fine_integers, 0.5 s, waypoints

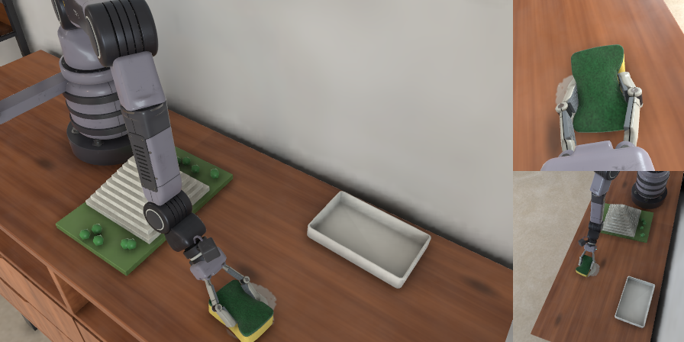R 544 -196 865, 77 -5 -64, -5 -100 1, 49. Camera 803 -513 1530, -43 61 -67, 81 59 1
54450,-19581,86459,28150,-723,13248,4895

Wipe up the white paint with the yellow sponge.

54600,-15164,87535,28501,335,13358,4696
